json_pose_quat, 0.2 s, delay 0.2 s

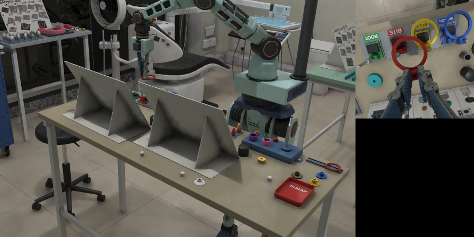R 301 -504 1041, -1 1 -100, -4 100 1, 14. Base. Camera 1665 850 1676, -70 -58 -41, -65 76 3
{"arm": {"position": [0.301, -0.504, 1.041], "rotation": [0.007, 0.018, -1.000, -0.006], "gripper": 0.014}, "base": [0.000, 0.000, 0.000]}

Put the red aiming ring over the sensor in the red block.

{"arm": {"position": [0.283, -0.546, 1.022], "rotation": [0.005, -0.003, -1.000, 0.000], "gripper": 0.007}}
